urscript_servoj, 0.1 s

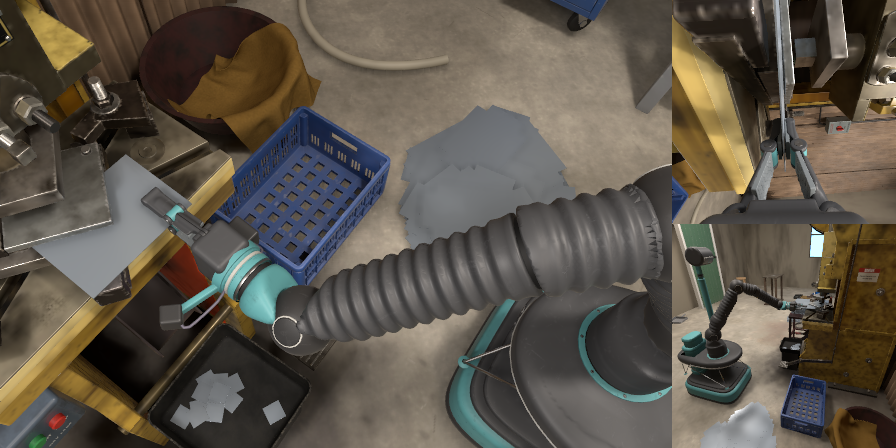R joints -41 29 96 57 -55 48, 726 369 746, 100 -4 4, -4 -2 100, 1. Torso joints 122. Camera 375 524 1332, 24 -40 -89, -81 -58 4
servoj([-0.7183, 0.5110, 1.6703, 0.9970, -0.9636, 0.8325])
rq_move(253)
set_torso([0.122])

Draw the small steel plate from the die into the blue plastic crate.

servoj([-0.7380, 0.5171, 1.6623, 1.0385, -0.9958, 0.8053])
rq_move(255)
